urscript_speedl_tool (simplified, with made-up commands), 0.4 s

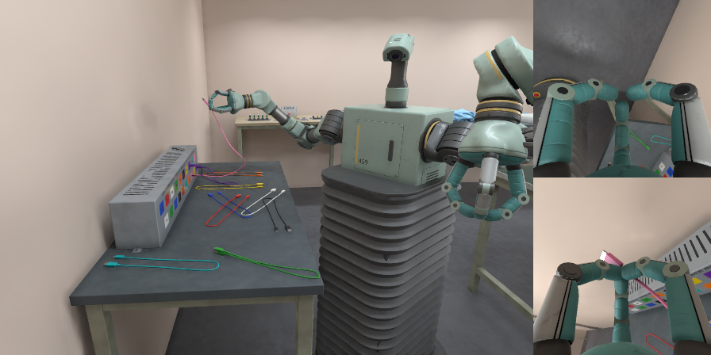R -243 121 1407, -93 5 -37, 5 100 1, 0, tips 0 -6 133, 8 2 131, -5 2 133. L 323 217 467, -21 93 -32, -50 -38 -78, 12, tips 0 14 132, 12 -7 132, -12 -7 133. Base. Camera 487, 0 30 95, 100 2 0

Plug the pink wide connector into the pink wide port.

right: speedl(in_tool([0.198, 0.072, -0.061, -0.10, 0.23, 0.03]), a=5)
right: rq_move(222)
right: set_thumb([0.000, 0.000, 0.000])
right: set_index([0.000, 0.000, 0.000])
right: set_middle([0.000, 0.000, 0.000])
left: speedl(in_tool([0.000, 0.000, 0.000, 0.00, 0.00, 0.00]), a=5)
left: rq_move(232)
left: set_thumb([0.000, 0.000, 0.000])
left: set_index([0.000, 0.000, 0.000])
left: set_middle([0.000, 0.000, 0.000])
set_base([0.000, 0.000, 0.000])
